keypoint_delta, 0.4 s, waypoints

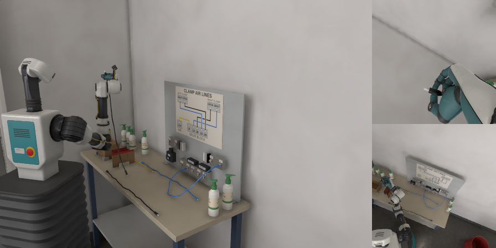R -492 171 1824, -82 -18 55, 56 0 83, 1, tips 16 35 106, 19 57 109, 6 45 62, -10 43 55, -22 42 51. Base. Camera 809, 0 26 97, 100 0 0

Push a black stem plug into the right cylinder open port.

R499499498502501504497501497t502507497i501493496m500500500r500500500l501499501 B507497469
